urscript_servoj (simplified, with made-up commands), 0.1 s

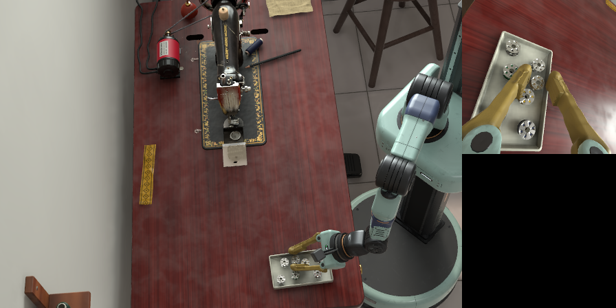R joints -18 80 91 76 -50 153, 445 -47 27, 51 -61 -60, -64 -74 21, 23. Torso joints 746. Camera 976 425 1773, -31 -39 -86, -69 72 -7
servoj([-0.3221, 1.3918, 1.5797, 1.3245, -0.8749, 2.6672])
rq_move(195)
set_torso([0.746])

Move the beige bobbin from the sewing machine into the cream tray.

servoj([-0.3231, 1.3512, 1.6200, 1.3260, -0.8747, 2.6668])
rq_move(169)
